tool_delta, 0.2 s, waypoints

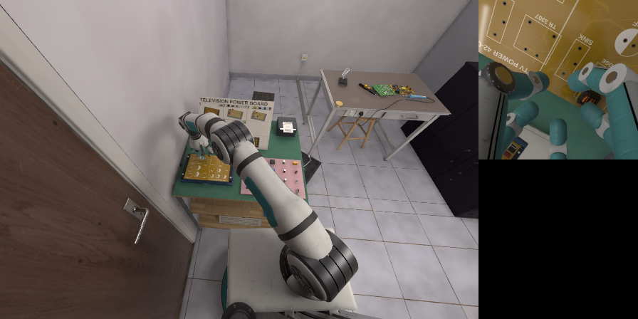R -192 820 627, 15 99 4, -86 11 50, 43, tips 0 -27 147, 27 -8 147, 18 25 147, -17 24 146, -26 -9 146. Base. Camera 896, 0 82 58, 100 0 0

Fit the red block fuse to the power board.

R458408504494502477482t500508497i490503496m494489496r507491496l511504496 B500500500
